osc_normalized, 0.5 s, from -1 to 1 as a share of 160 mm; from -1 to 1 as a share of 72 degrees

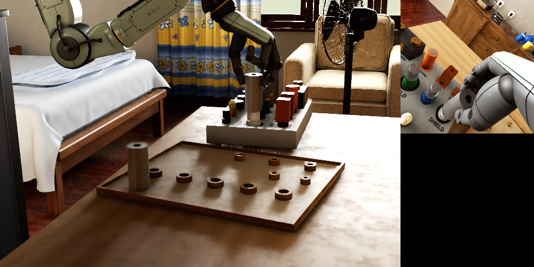R 612 102 162, -1 1 -100, 98 19 0, 32, tips 19 29 149, 31 81 150, 8 81 150, -13 51 67. Camera 911 -1252 433, -29 91 -28, 95 30 -2

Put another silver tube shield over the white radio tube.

[0.005, 0.002, -0.174, 0.000, 0.000, 0.000, 0.70, 0.000, 0.000, 0.000, 0.000, 0.000, 0.000, 0.000, 0.000, 0.000, 0.000, 0.000, 0.000]
